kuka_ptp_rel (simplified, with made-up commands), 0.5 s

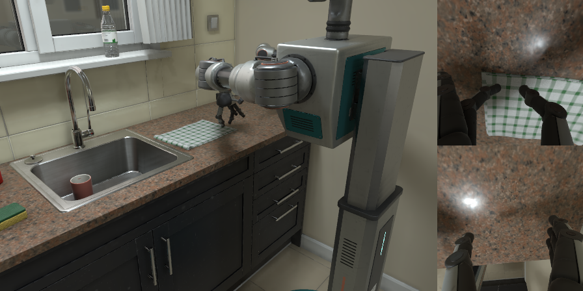R joints 66 51 -60 90 73 -101 123, 634 -438 283, 0 -4 -100, 1 -100 4, 126, tips 0 -75 145, 23 74 147, 0 74 147, -23 74 147. L joints 84 -15 -101 32 -83 78 140, 615 -136 226, 0 -4 -100, -4 100 -4, 31, tips 0 25 145, 23 -100 132, 0 -24 146, -23 -100 132. Torso joints 777. Base. Camera -421 964 750, 65 -65 -39, -71 -70 -2

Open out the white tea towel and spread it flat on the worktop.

R: PTP_REL {A1 -0.04, A2 -0.03, A3 -0.05, A4 -0.01, A5 -0.09, A6 0.02, A7 0.02}
L: PTP_REL {A1 -0.01, A2 0.08, A3 0.04, A4 0.09, A5 0.01, A6 -0.05, A7 0.01}
